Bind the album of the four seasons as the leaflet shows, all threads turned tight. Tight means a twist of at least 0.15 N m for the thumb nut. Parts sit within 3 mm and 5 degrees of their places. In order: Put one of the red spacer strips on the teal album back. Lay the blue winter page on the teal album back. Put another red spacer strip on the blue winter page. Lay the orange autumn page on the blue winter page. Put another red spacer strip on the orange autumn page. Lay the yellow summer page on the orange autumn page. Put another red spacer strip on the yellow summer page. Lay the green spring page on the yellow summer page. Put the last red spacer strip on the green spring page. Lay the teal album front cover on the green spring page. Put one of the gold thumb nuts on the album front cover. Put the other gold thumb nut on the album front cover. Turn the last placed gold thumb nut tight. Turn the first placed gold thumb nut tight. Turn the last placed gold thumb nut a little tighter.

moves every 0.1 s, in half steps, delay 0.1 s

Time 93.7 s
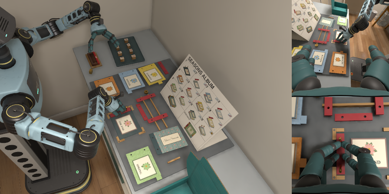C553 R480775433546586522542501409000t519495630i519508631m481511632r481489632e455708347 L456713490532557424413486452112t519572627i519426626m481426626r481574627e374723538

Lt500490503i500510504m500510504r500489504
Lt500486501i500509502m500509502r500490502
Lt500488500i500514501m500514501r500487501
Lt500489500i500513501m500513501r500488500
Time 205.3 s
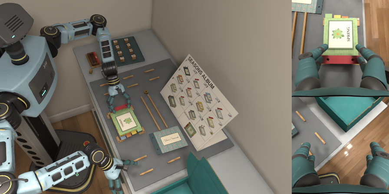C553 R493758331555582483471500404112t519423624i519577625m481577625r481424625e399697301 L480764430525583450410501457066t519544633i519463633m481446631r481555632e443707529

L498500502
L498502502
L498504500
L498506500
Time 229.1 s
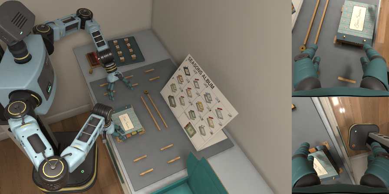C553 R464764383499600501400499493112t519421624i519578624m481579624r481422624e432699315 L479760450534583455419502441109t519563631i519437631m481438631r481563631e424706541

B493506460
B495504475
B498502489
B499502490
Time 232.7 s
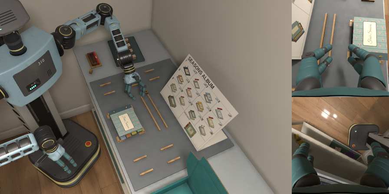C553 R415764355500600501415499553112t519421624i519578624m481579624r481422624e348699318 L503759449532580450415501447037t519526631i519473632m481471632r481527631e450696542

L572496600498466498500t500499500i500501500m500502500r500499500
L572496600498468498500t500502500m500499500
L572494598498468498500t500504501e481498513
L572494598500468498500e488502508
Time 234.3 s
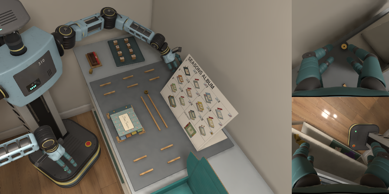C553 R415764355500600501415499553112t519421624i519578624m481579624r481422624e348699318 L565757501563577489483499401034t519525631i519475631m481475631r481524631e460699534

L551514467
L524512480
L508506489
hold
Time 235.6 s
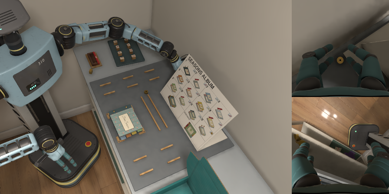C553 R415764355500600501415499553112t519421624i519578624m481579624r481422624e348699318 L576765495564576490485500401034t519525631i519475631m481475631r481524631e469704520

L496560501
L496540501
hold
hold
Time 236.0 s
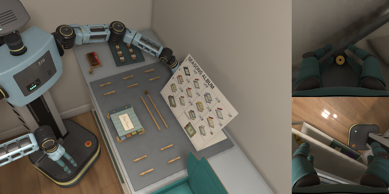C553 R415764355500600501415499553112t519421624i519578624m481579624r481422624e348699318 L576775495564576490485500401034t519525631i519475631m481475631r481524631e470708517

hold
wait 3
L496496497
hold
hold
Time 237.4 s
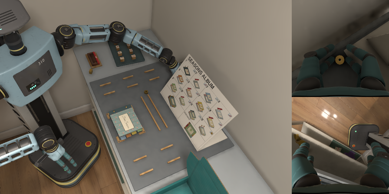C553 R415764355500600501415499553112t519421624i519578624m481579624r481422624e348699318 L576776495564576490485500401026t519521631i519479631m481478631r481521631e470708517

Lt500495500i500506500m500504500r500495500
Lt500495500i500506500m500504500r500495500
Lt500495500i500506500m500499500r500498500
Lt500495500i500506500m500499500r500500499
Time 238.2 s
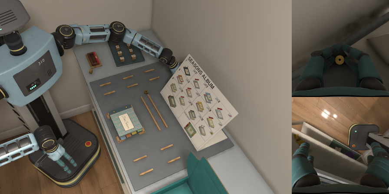C553 R415764355500600501415499553112t519421624i519578624m481579624r481422624e348699318 L576776495564576490485500401001t519509631i519492631m481479631r481518631e470708517

Lt500499499i500502499m500502499r500499500
Lt500495498i500508496m500509498r500492498
Lt500497498i500507497m500507498r500493498
Lm500506499
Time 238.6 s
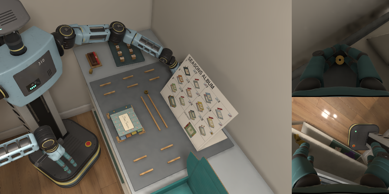C553 R415764355500600501415499553112t519421624i519578624m481579624r481422624e348699318 L576776495564576490485500401000t519507631i519494631m481481631r481517631e470708517

Lt500497499r500495499
hold
hold
Lt500497499i500505498
hold
hold
hold
Li500504498
Lt500498499
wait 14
Lt500498499
hold
Li500503498
hold
hold
hold
hold
hold
hold
hold
hold
L496496499
L496490499
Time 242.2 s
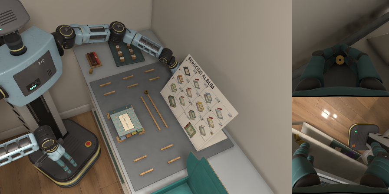C553 R415764355500600501415499553112t519421624i519578624m481579624r481422624e348699318 L576776495564576490485500401000t519507631i519494631m481481631r481517631e470708517

L498482502
L498474502
L498466502
L496462499
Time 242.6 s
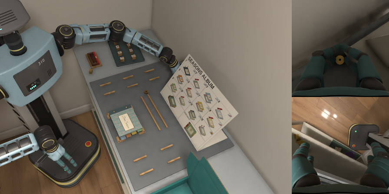C553 R415764355500600501415499553112t519421624i519578624m481579624r481422624e348699318 L576773495564576490485500401000t519507631i519494631m481481631r481517631e470707518

L496466497
hold
L498490500
hold
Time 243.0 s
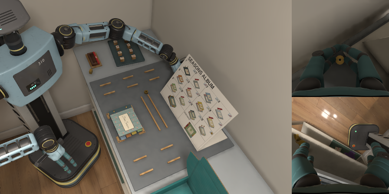C553 R415764355500600501415499553112t519421624i519578624m481579624r481422624e348699318 L575768495564576490485500401000t519507631i519494631m481481631r481517631e469705520

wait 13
Li500504498
hold
hold
hold
hold
hold
hold
hold
hold
hold
hold
hold
Lt500499499
hold
hold
hold
hold
hold
L492492500
L469470510500508500500
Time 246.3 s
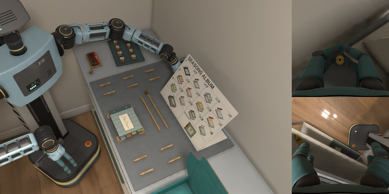C553 R415764355500600501415499553112t519421624i519578624m481579624r481422624e348699318 L576768495564576490485500401000t519508630i519495630m481481631r481517631e469705520

L441448521500518500500
L405440536500530500500t500498499
L377446545500540500500
L362456548500546502500
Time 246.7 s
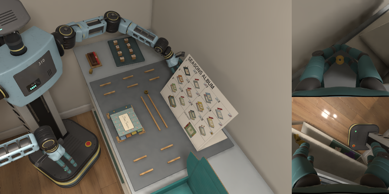C553 R415764355500600501415499553112t519421624i519578624m481579624r481422624e348699318 L565761499563576483474500404000t519508630i519495630m481481631r481517631e462701530

L356462549500548502500
L357466545500548502500e384466573
L356468537500550502500
L356474514500552502500
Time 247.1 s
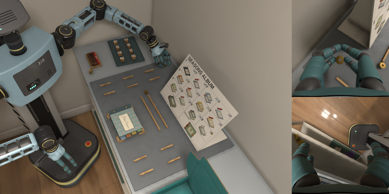C553 R415764355500600501415499553112t519421624i519578624m481579624r481422624e348699318 L541754507556576467448501414000t519508630i519495630m481481631r481517631e442693547

L364478485500554502500
L381486442500554502500
L401492403498552502500
L414500379500550502500
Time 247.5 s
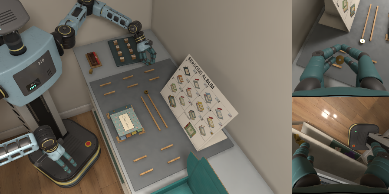C553 R415764355500600501415499553112t519421624i519578624m481579624r481422624e348699318 L518751503543577452425501434000t519508630i519495630m481481631r481517631e425690553

L417504371500550502500e513508498
L417506371500550502500e525508495
L415506371498548502500e535512491
L417508371498548502500
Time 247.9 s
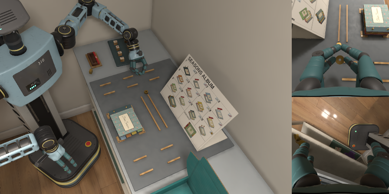C553 R415764355500600501415499553112t519421624i519578624m481579624r481422624e349699318 L504752481527577442409501458000t519508630i519495630m481481631r481517631e426691553

L418512370498548502500
L418514370500550502500
L417516371500548500500
L417518371500548500500
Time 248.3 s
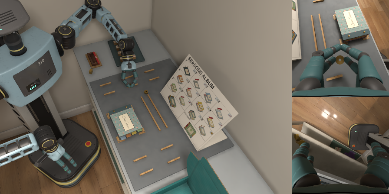C553 R415764355500600501415499553112t519421624i519578624m481579624r481422624e348699318 L490754458509577437401500486000t519508630i519495630m481481631r481517631e435692550

L421518374498546500500
L427520384498544502500
L436522400498536502500
L454528432498526500500
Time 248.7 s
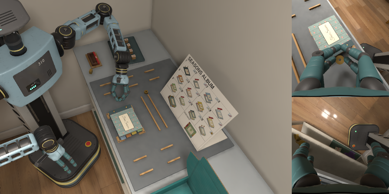C553 R415764355500600501415499553112t519421624i519578624m481579624r481422624e348699318 L476758437492577436401500513000t519508630i519495630m481481631r481517631e450697542

L473532462500514500500
L487524485500506500500
hold
hold
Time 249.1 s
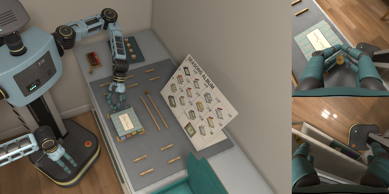C553 R415764355500600501415499553112t519421624i519578624m481579624r481422624e348699318 L472763430486577437402500522000t519508630i519495630m481481631r481517631e458700535

hold
hold
hold
hold
L500500502
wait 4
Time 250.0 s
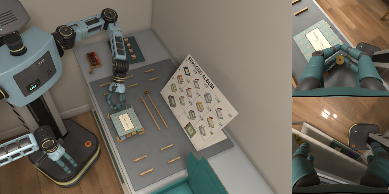C553 R415764355500600501415499553112t519421624i519578624m481579624r481422624e348699318 L472763430486577437402500522000t519508630i519495630m481481631r481517631e458701535

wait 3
L498500500
L493500495e507496493
L490502488
L487502483
L487502483
L490500488
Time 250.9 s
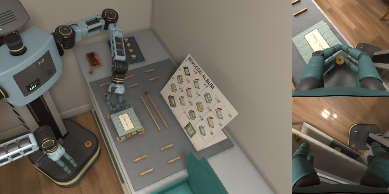C553 R415764355500600501415499553112t519421624i519578624m481579624r481422624e348699318 L471763428486577437402500522000t519508630i519495630m481481631r481517631e459700534

L491500492
hold
L496500499
L498500500
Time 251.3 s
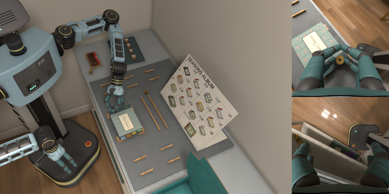C553 R415764355500600501415499553112t519421624i519578624m481579624r481422624e348699318 L470764427486577437402500522000t519508630i519495630m481481631r481517631e460701533

L498502500
L498504500
L498506502
L500508502
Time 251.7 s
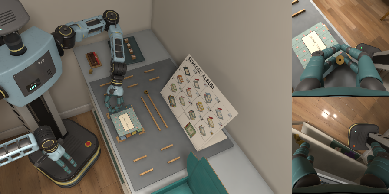C553 R415764355500600501415499553112t519421624i519578624m481579624r481422624e348699318 L469764426486577437402500522000t519508630i519495630m481481631r481517631e460701533

L500510502
hold
hold
hold
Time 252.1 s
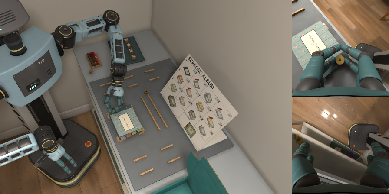C553 R415764355500600501415499553112t519421624i519578624m481579624r481422624e348699318 L470766427486577437402500522000t519508630i519495630m481481631r481517631e460701532

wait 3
L498500502500512500500
L498500502500526500500
L498502502500544500500
L496500501500558500500
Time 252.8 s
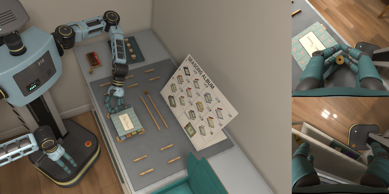C553 R415764355500600501415499553112t519421624i519578624m481579624r481422624e348699318 L469766427480577439405500531000t519508630i519495630m481481631r481517631e461702532

L496500501498570500500
L495500503498574500500
L495500503500568500500
L496500501500556500500e531506449
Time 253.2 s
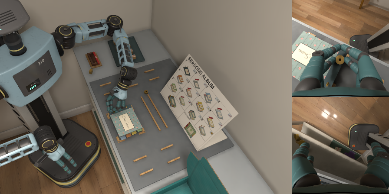C553 R415764355500600501415499553112t519421624i519578624m481579624r481422624e348699318 L468766427458576451424500565000t519508630i519495630m481481631r481517631e466704525

L498500502500536500500
L498500502
hold
hold
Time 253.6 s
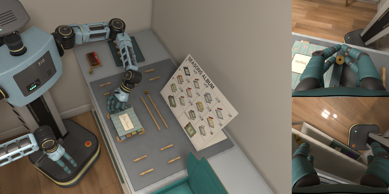C553 R415764355500600501415499553112t519421624i519578624m481579624r481422624e348699318 L468766428449576461439500579000t519508630i519495630m481481631r481517631e470705519

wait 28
Li500503499
hold
hold
hold
hold
hold
hold
hold
hold
hold
hold
hold
hold
hold
Lt500503501i500497500m500502499r500498499
Lt500512501i500486501m500497500r500504499
Lt500518501i500479501m500494500r500508500
Lt500516500m500494500r500508500
Lt500509500m500495500
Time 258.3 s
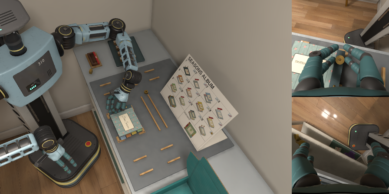C553 R415764355500600501415499553112t519421624i519578624m481579624r481422624e348699318 L468766428449576461439500580017t519518631i519485631m481479631r481520631e470705519

Lt500503500
Lm500499500
L500494502i500500499
L501476504500496500500t500499500
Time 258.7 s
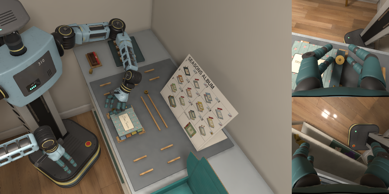C553 R415764355500600501415499553112t519421624i519578624m481579624r481422624e348699318 L468766428449576461439500580037t519527631i519474632m481474631r481526631e470705519

L508456510500488498500
L527452528502464498500
L546458546505440497500
L561470561505420497500
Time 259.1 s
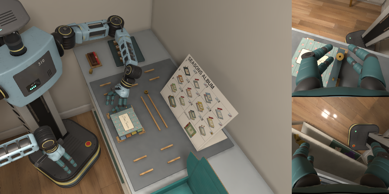C553 R415764355500600501415499553112t519421624i519578624m481579624r481422624e348699318 L471760430455577455430500571035t519526631i519474631m481474631r481526631e468702522

L568476567505412497500
L572482569507408497500
L574486568507408497500
L572490567506408499500
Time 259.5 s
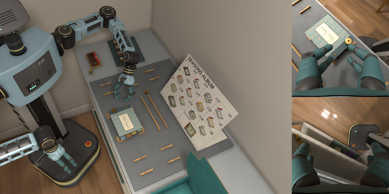C553 R415764355500600501415499553112t519421624i519578624m481579624r481422624e348699318 L484756441484580442403500526035t519526631i519474631m481474631r481526631e456698537

L573494565506408499500
L571498565508406502500
L573500565508406502500
L573502565508406502500
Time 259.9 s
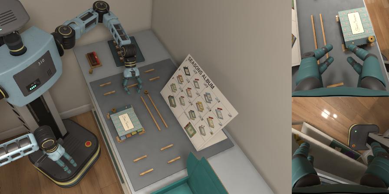C553 R415764355500600501415499553112t519421624i519578624m481579624r481422624e348699318 L498755453516582446405499470035t519526631i519474631m481474631r481526631e447695544

L573506563507408504500
L568510558505412503500
L561512551505422503500
L546518538504440503500
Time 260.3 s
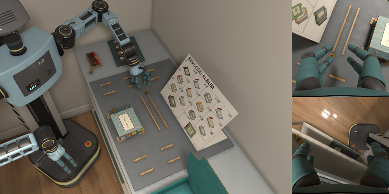C553 R415764355500600501415499553112t519421624i519578624m481579624r481422624e348699318 L511756464539585464434499425035t519526631i519474631m481474631r481526631e446694545

L531524527504460501500
L516520513502478500500
hold
hold
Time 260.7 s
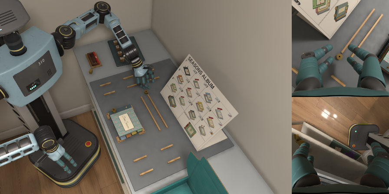C553 R415764355500600501415499553112t519421624i519578624m481579624r481422624e348699318 L517760469545586476453500412035t519526631i519474631m481474631r481526631e448695543

hold
hold
hold
L496500499
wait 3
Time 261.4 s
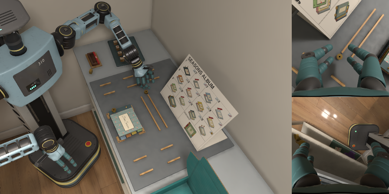C553 R415764355500600501415499553112t519421624i519578624m481579624r481422624e348699318 L517760469546586476454500411035t519526631i519474631m481474631r481526631e449696543

L500518500t500499500m500501500r500499500
L500540500i500501500
L500564500
L500572502
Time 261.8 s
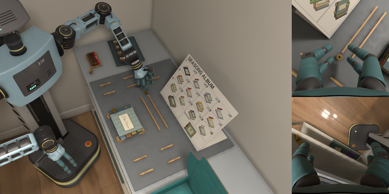C553 R415764355500600501415499553112t519421624i519578624m481579624r481422624e348699318 L517764469546586476453500411034t519525631i519474631m481475631r481525631e449696543

L500566502
L498550502
L496528499
hold
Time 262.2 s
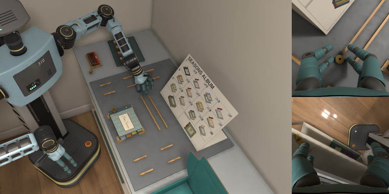C553 R415764355500600501415499553112t519421624i519578624m481579624r481422624e348699318 L517775469546586476454500411034t519525631i519475631m481475631r481525631e452698541

L498502500
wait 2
Lt500495500i500504500m500505500r500495500
hold
Lt500495500m500505500r500495500
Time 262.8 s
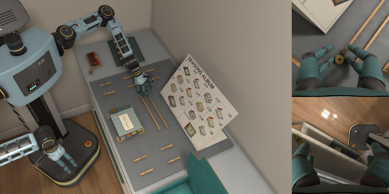C553 R415764355500600501415499553112t519421624i519578624m481579624r481422624e348699318 L517776469546586476454500411032t519524631i519475631m481476631r481524631e452699540

Lt500495500i500504500m500505500r500495500
Lt500495500i500504500m500505500r500495500
Lt500495500m500505500r500495500
Lt500495500i500504501m500499500r500500499
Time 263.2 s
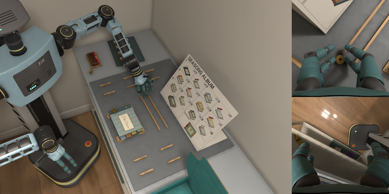C553 R415764355500600501415499553112t519421624i519578624m481579624r481422624e348699318 L517776469546586476454500411021t519517631i519480631m481481631r481519631e452699540

Lt500495500i500504501m500499500r500500499
Lt500495500i500504500
Lt500495500i500505500
Lt500495500i500506500
